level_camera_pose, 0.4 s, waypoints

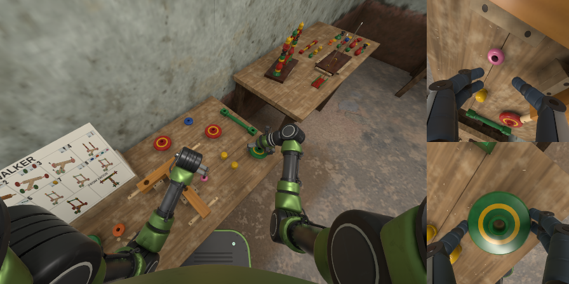R 234 785 450, -6 98 21, 100 7 -7, 92, tips 0 -54 145, 12 55 147, -12 56 147. L -68 762 330, 34 93 13, -86 25 44, 44, tips 0 31 146, 12 -30 146, -12 -30 147. Base. Head 0 57. Camera 841, 0 84 54, 100 0 0
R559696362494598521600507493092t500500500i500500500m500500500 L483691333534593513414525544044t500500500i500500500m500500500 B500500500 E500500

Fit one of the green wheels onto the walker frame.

R546688349475595484594520472077t500530497i500475499m500474499 L476683337546583531412547507043i500501500m500501500
